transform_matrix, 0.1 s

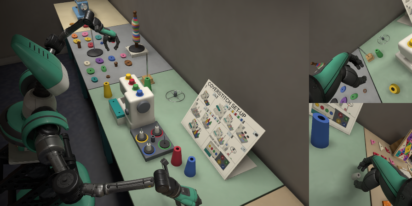R 561 -666 45, 0 0 -100, 93 -38 0, 38, tips 15 20 124, 24 73 125, 6 73 125, -10 41 66, -21 40 59. L 559 264 315, -1 0 -100, -100 0 1, 29, tips 15 -25 124, 23 -68 125, 7 -68 125, -10 -40 66, -21 -39 60. Base. Camera 231 -1095 1008, 32 71 -63, 91 -41 0
right matrix: 0.378 0.926 0.003 0.561 0.926 -0.378 -0.001 -0.666 0.000 0.003 -1.000 0.045; gripper: 0.038; thumb: 0.015 0.020 0.124; index: 0.024 0.073 0.125; middle: 0.006 0.073 0.125; ring: -0.010 0.041 0.066; little: -0.021 0.040 0.059
left matrix: 0.000 -1.000 -0.006 0.559 -1.000 0.000 0.002 0.264 -0.002 0.006 -1.000 0.315; gripper: 0.029; thumb: 0.015 -0.025 0.124; index: 0.023 -0.068 0.125; middle: 0.007 -0.068 0.125; ring: -0.010 -0.040 0.066; little: -0.021 -0.039 0.060
base: 0.000 0.000 0.000

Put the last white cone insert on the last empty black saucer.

right matrix: 0.378 0.926 0.005 0.562 0.926 -0.378 -0.001 -0.666 0.000 0.005 -1.000 0.021; middle: 0.006 0.074 0.125
left index: 0.023 -0.069 0.125; ring: -0.010 -0.039 0.066
